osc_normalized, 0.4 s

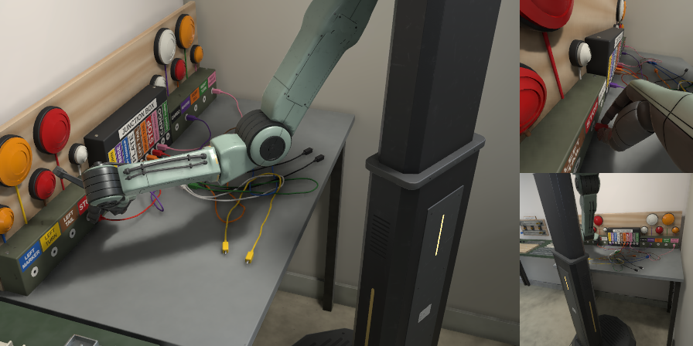R 430 474 53, 45 22 -87, 44 -90 0, 0, tips 19 43 148, 21 70 150, 9 54 76, -13 52 67. Base. Camera -669 940 880, 63 -56 -54, -67 -74 -1

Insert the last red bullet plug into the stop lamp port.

[0.016, 0.014, -0.003, 0.000, 0.000, 0.000, 1.00, 0.005, 0.024, -0.013, 0.009, -0.028, -0.016, 0.000, 0.000, 0.000, 0.000, 0.000, 0.000, 0.000, 0.000, 0.000]
